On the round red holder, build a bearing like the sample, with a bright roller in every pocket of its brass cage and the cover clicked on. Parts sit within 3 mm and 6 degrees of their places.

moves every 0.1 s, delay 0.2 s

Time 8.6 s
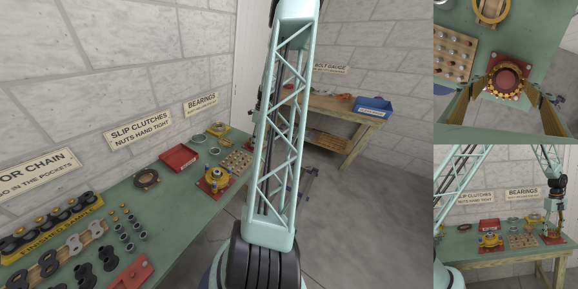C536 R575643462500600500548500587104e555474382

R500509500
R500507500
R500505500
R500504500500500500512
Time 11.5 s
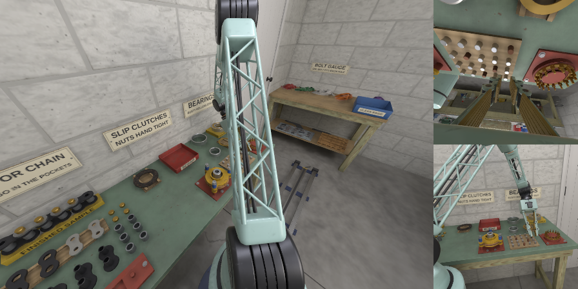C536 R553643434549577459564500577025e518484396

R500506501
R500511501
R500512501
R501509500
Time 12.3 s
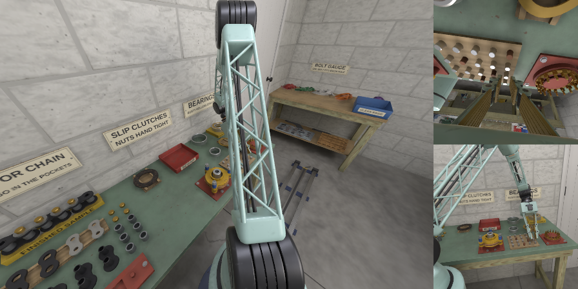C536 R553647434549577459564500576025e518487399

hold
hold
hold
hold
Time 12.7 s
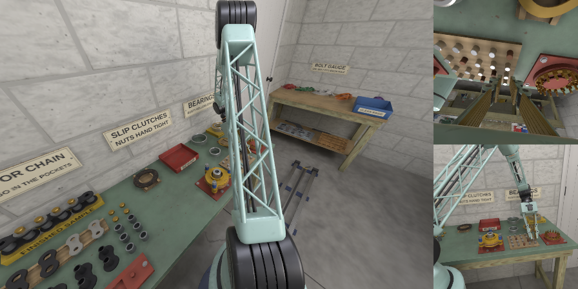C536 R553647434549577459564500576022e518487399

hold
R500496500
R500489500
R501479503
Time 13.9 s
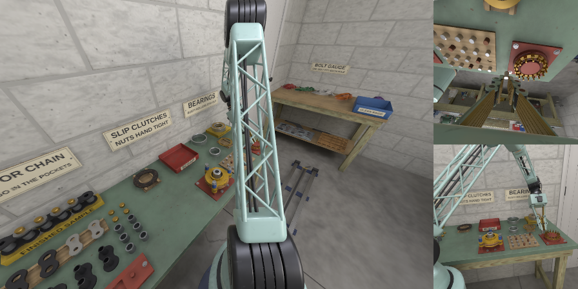C536 R564634450548577457565502576013e526488400

R503501505
R501501501
hold
hold
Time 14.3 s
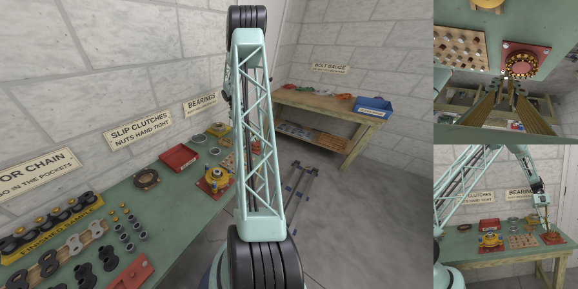C536 R566634454549577459564500576013e527490401

R500503500
R500506500
R500510500
R500512500
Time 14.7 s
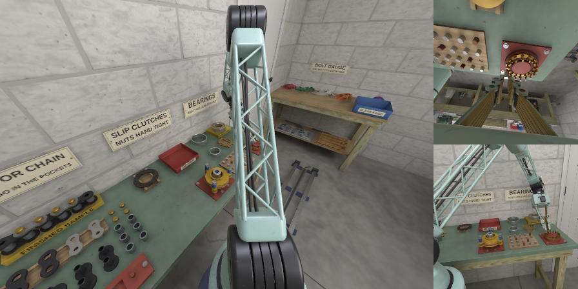C536 R566635453549577459564500576013e527490402

R500513500
R500512500
R500509500
R500506500500500500510
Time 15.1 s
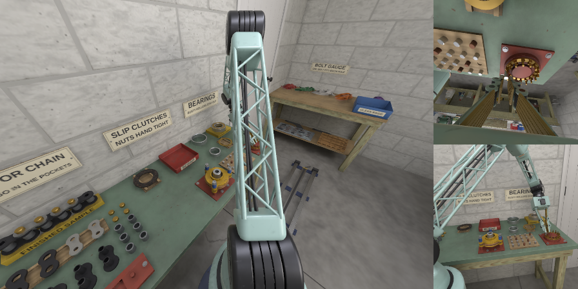C536 R566640453549577458565500576013e527493404

R500503500500500500508
hold
hold
hold
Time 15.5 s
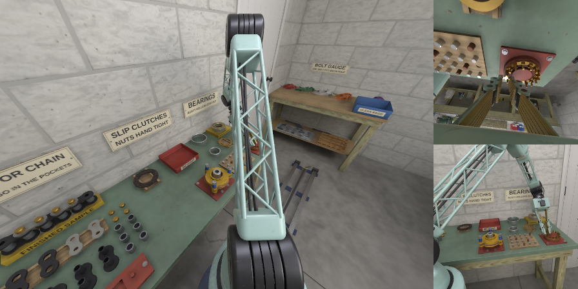C536 R566642453549576458565500576021e526494405

hold
R499492500
R497485498500501500504
R487484492500507500500
R476491485500513500500
R468498481500517500500
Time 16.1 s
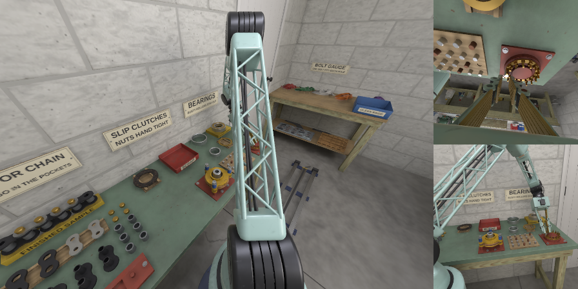C536 R566638453549577458565500576025e526491403

R466501478499519500500
R468506479499519501500
R471510482499517501500
R481513487499512501500
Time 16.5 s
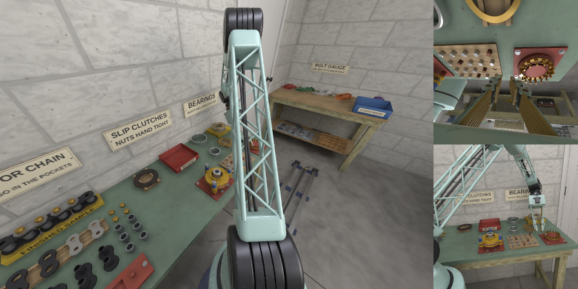C536 R553637445538577449581499559025e524491402

R490514494499507501500
R497510498
hold
hold
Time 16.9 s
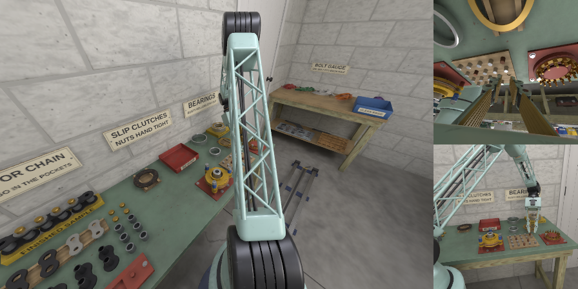C536 R546642440531577444588499547025e523494405

hold
R500505499
R500510499
R500513500
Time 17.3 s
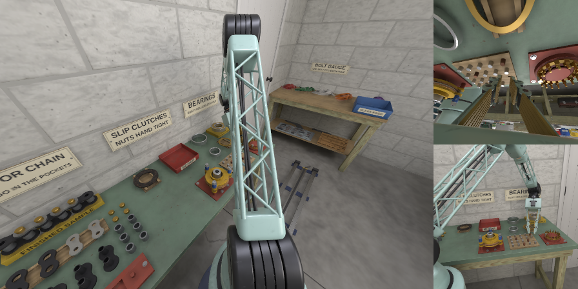C536 R546643440530577443589500546025e524494405

R500510501
R500505501
hold
R500500500500500501484
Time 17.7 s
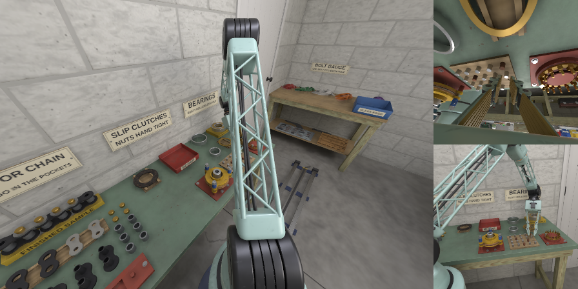C536 R546647440530576443589500546025e524497407

hold
R500500500500500500500
hold
hold
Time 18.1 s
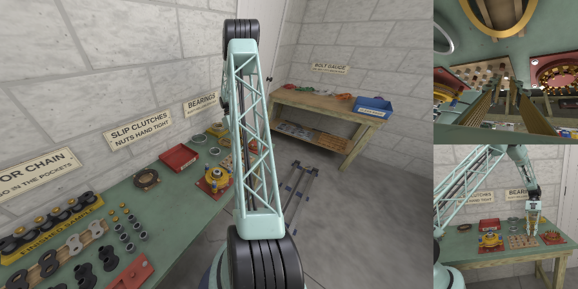C536 R546647440529577443589501546015e524497407

hold
R500499500
R500493500
R501484500
R504473504
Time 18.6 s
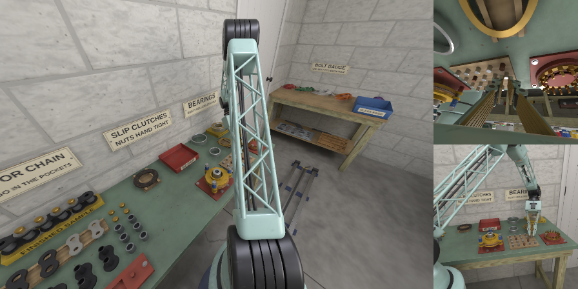C536 R546647440530577443589500546013e524496407

R510468509
R522475520
R532487529
R534497531
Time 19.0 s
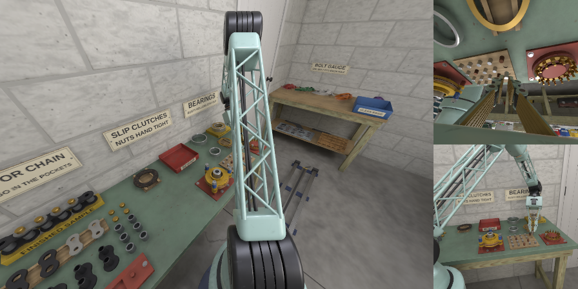C536 R548636443529577444589500547013e527492403

R530500527
R522502521
R515502514
R508502507
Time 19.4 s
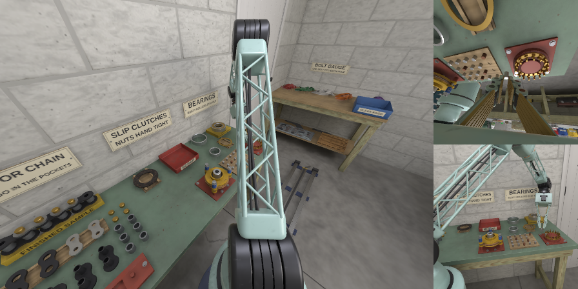C536 R561634455528577442589502545013e534500409

hold
R500500500
hold
hold
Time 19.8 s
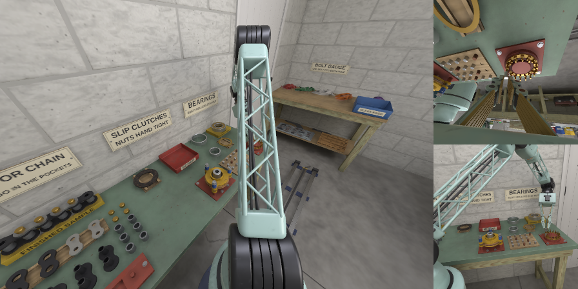C536 R564634457529577443589500546013e535501410

R500503500
R500506500
R500510500
R500512500
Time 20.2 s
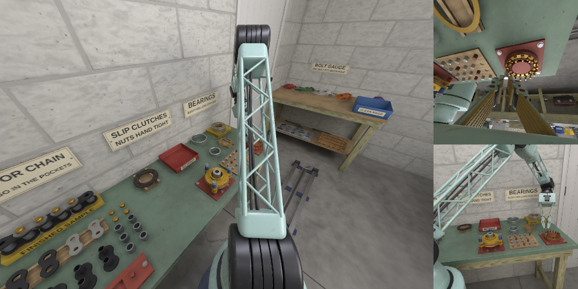C536 R564635457530577443589500546013e535501410

R500513500
R500512500
R500509500
R500506500501500500510
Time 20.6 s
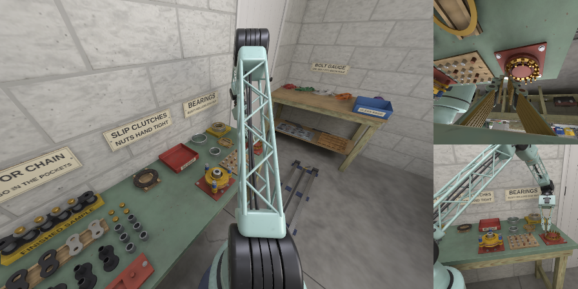C536 R564640457530576443589500546013e535504412

R500503500501500500508
hold
hold
hold
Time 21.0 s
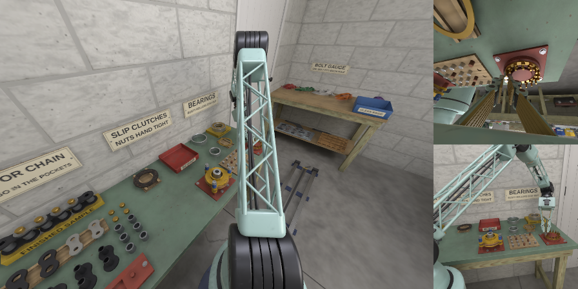C536 R564642457530577443589500546021e535505412

hold
R500492499
R499484496500502500504
R498484482500507500500
R497492467500513500500
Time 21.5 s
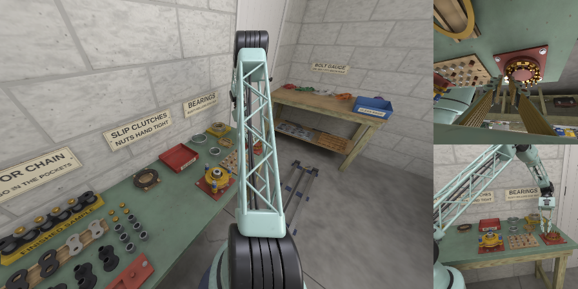C536 R564640457530577443589500546021e535502411

R496498455499518501500
R495500451499520501500
R496505453499519501500
R496508459499517501500
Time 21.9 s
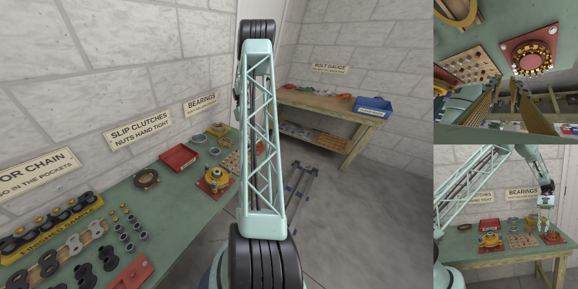C536 R562637443519577439596499529025e540494404

R497512474499511501500
R498514487499506501500
R499511497
hold
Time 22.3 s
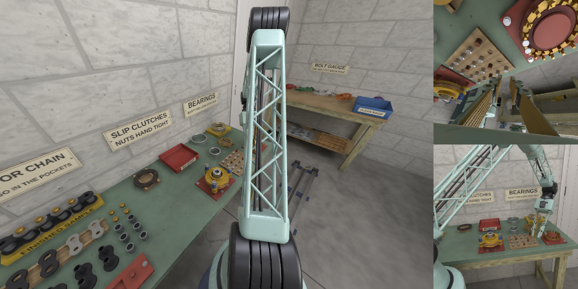C536 R561640429507577437599500510025e545491401

hold
hold
R500505499
R499510499
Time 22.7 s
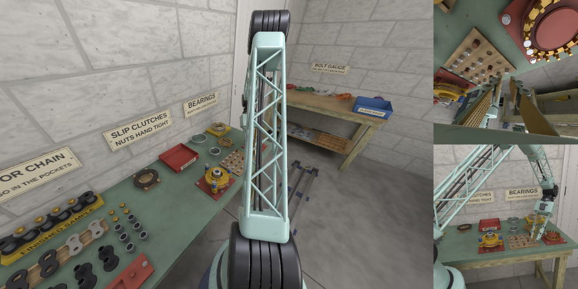C536 R561642428505576436600500509025e546492402

R500512500
R500510500
hold
hold
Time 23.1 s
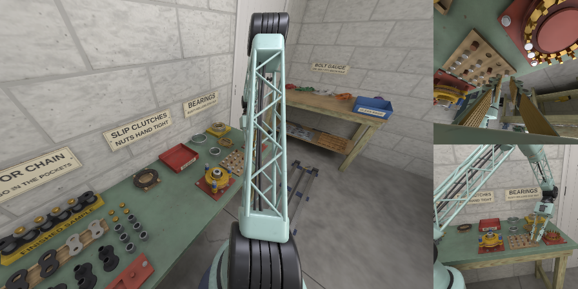C536 R561646428506576436600500509025e546494404

hold
R500500500501500500484
hold
R500500500
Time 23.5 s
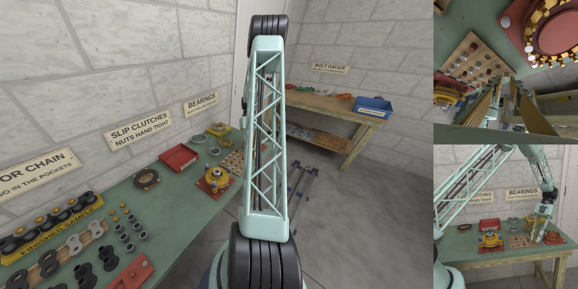C536 R561647428505576436600500509025e546494404

hold
hold
hold
R500497500
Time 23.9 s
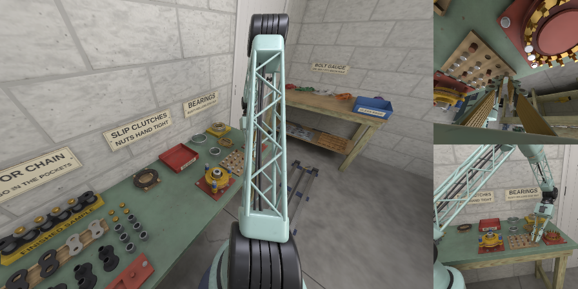C536 R561647428505577436600500509013e546494404

R500490500
R500480503
R500470508
R501470519
R502479534
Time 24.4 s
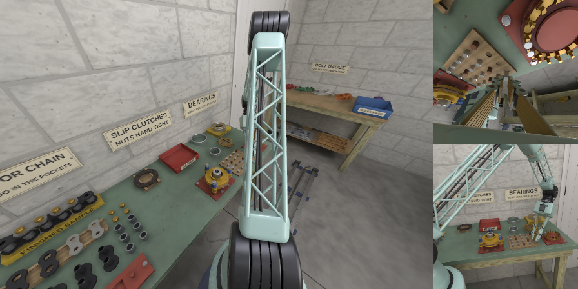C536 R561642429506577437600500509013e545490401

R503491546
R504498550
R504502548
R503503542
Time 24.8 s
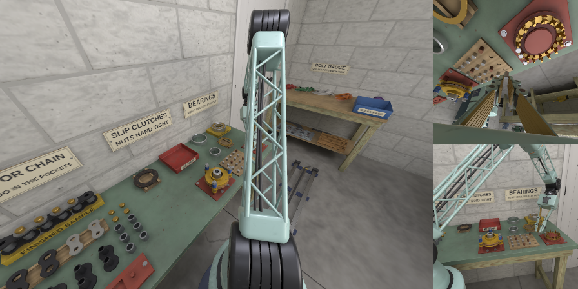C536 R562633444505577436600501509013e546497406

R502503533
R501502523
R501502513
R500501506
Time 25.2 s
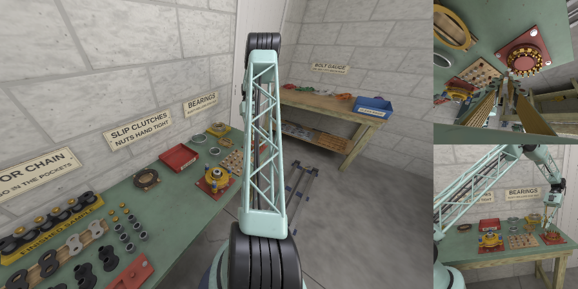C536 R563634459505576436600501509013e546508414

hold
R500500500
hold
hold
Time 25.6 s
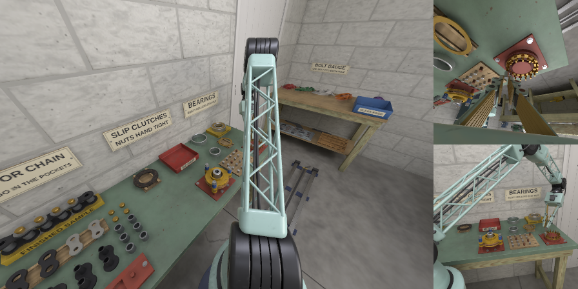C536 R563634462506577436600500509013e546509415

R500503500
R500506500
R500510500
R500512500
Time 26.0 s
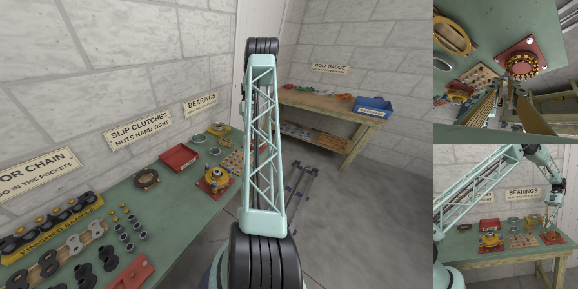C536 R563635462505577436600500509013e546510415

R500513500
R500512500
R500509500
R500506500500500500510
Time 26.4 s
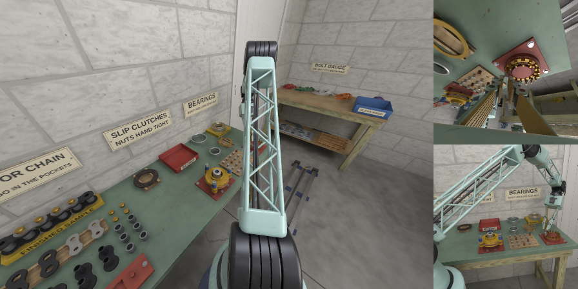C536 R563640462505577436600500509013e546513417

R500503500500500500508
hold
hold
hold
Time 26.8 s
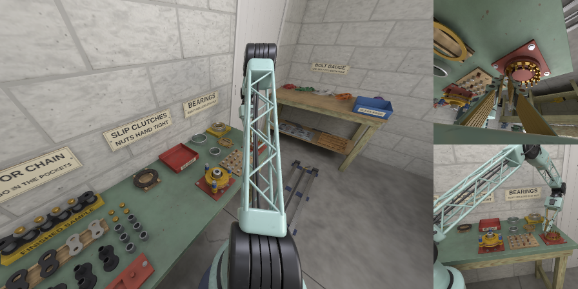C536 R563642462505576436600500509021e546514417

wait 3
R500493500
R499486498500501500504
R491485488500505500500
R482490477500509500500
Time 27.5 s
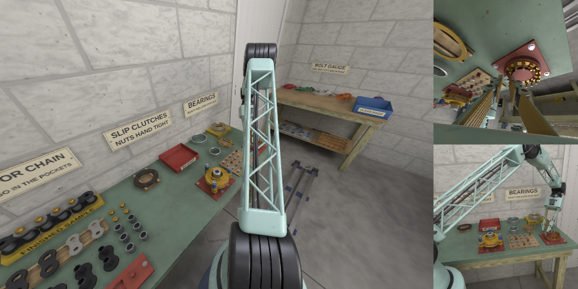C536 R563640462505577436600500509021e546512416

R475495467500513500500
R470498462500515500500
R468501460500516501500
R468502461500516501500
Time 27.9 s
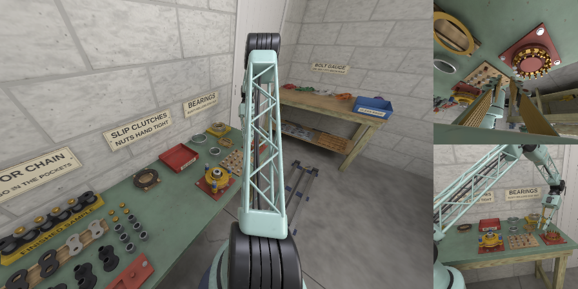C536 R555637451498577436600499495025e545501409

R473505465500515501500
R478509472499513501500
R486512483499508501500
R494512492499504501500
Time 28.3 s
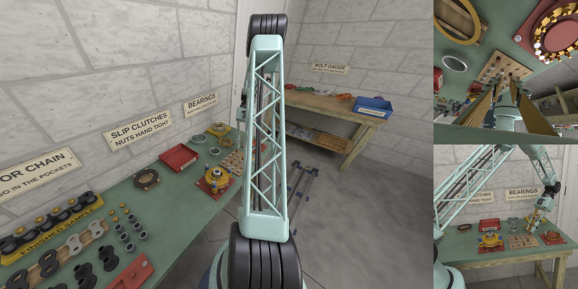C536 R543638436485577438597499475025e545492403

R498508498
R500504500500501501500
hold
hold
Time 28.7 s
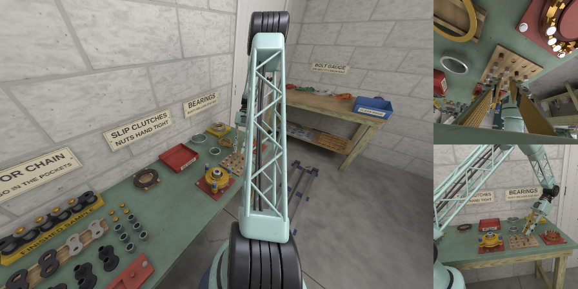C536 R540642433481576438595500470025e546493403

R500506500
R501511500
R500512501
R500509501
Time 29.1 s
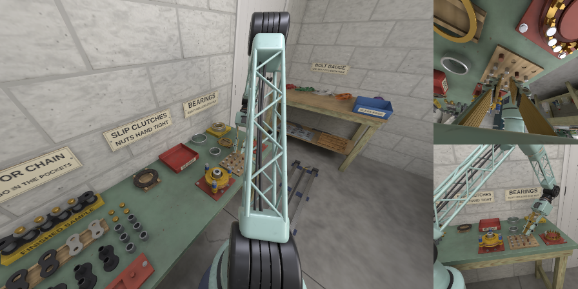C536 R541644433481577439595500470025e546494404

R500505500
hold
R500500500
R500500500500500500484
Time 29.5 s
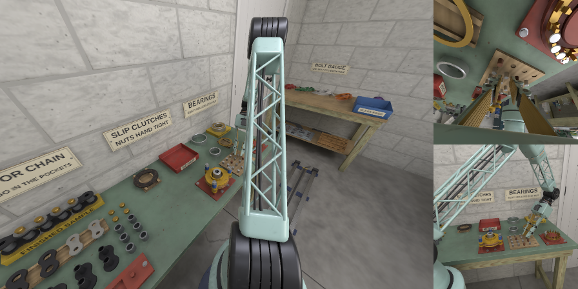C536 R541647433480576439595500470025e546496405

R500500500
hold
hold
R500498500
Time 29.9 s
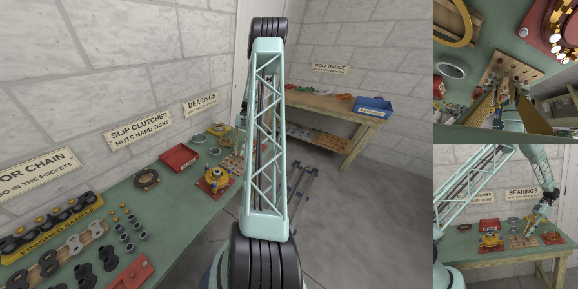C536 R541647433480576439595500470013e546496405

R500492500500500500496
R501483501
R505472507
R511467516
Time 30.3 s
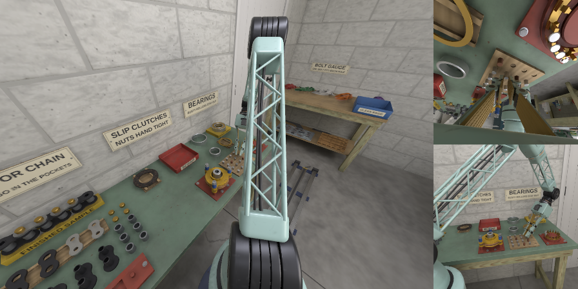C536 R541645433480576439595500470013e546494404

R520475529
R528489540
R532499545
R532502545
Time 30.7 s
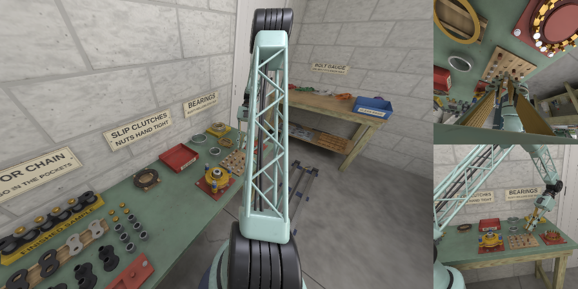C536 R547634442481577440595500470013e550495404

R530502542
R527503538
R521503528
R513503519
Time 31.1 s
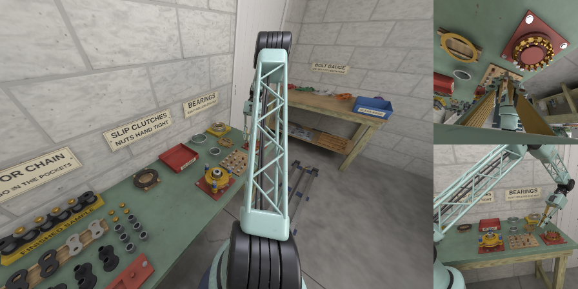C536 R559633459480576438595500470013e557510413

R506502509
hold
hold
hold
